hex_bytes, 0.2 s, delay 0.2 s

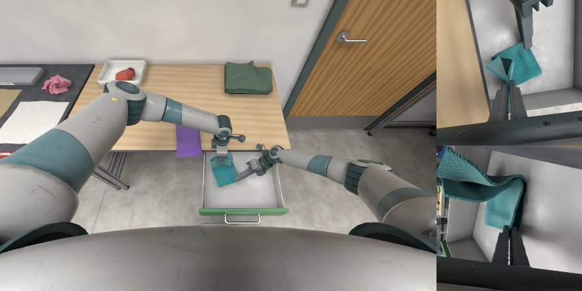R 104 913 321, -67 72 -19, 69 70 19, 4. L 16 814 390, 1 100 -5, 1 -5 -100, 5. Base. Head 0 60. Camera 1610, 0 87 50, 100 0 0

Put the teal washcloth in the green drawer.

7FD8017F5803800806DC3800800800800800800FFF800800800800800
